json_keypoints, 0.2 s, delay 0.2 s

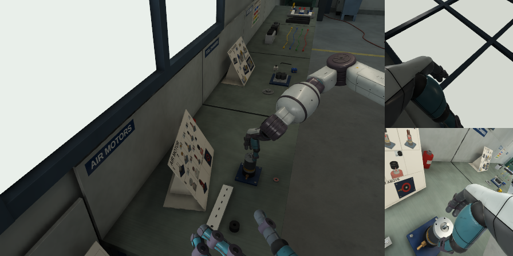R 657 -292 149, 3 2 -100, 49 -87 0, 67, tips 22 14 153, 34 102 155, 9 101 154. L 570 454 601, 79 -59 17, -50 -77 -39, 119, tips 21 14 152, 30 -130 154, 6 -130 154. Base. Camera 525 738 1003, 32 -75 -58, -93 -37 -2
{"right": {"points": [653.1, -294.1, 268.9, 636.0, -254.2, 148.9, 678.2, -330.1, 149.1], "thumb": [21.5, 14.4, 153.2], "index": [33.7, 101.9, 154.9], "middle": [9.2, 101.4, 154.4]}, "left": {"points": [476.0, 525.5, 579.9, 535.7, 400.6, 573.7, 604.9, 508.2, 627.9], "thumb": [21.4, 13.5, 151.9], "index": [29.9, -129.6, 153.6], "middle": [5.8, -130.1, 154.5]}, "base": [0.0, 0.0, 0.000]}

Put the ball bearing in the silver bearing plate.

{"right": {"points": [652.8, -293.4, 297.4, 635.5, -253.7, 177.4, 677.6, -329.4, 177.5], "thumb": [21.5, 14.1, 153.2], "index": [33.5, 102.4, 154.9], "middle": [9.2, 101.5, 154.4]}, "left": {"points": [475.6, 525.6, 580.0, 535.4, 400.7, 573.8, 604.5, 508.4, 628.0]}, "base": [-0.1, -0.1, 0.000]}
